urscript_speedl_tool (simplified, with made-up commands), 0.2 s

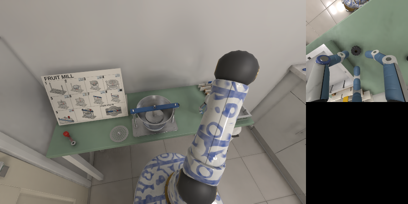R 335 678 492, -1 100 -1, -64 0 77, 46, tips 0 -31 147, 27 16 146, -27 15 146. Base. Head -11 50. Camera 1549, 0 77 64, 100 0 0

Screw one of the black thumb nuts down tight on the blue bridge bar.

speedl(in_tool([-0.003, -0.007, 0.013, 0.00, 0.00, 0.00]), a=5)
rq_move(172)
set_thumb([0.000, 0.000, 0.000])
set_index([0.000, 0.000, 0.000])
set_middle([0.000, 0.000, 0.000])
set_base([0.000, 0.000, 0.00])
set_head([0.00, 0.00])
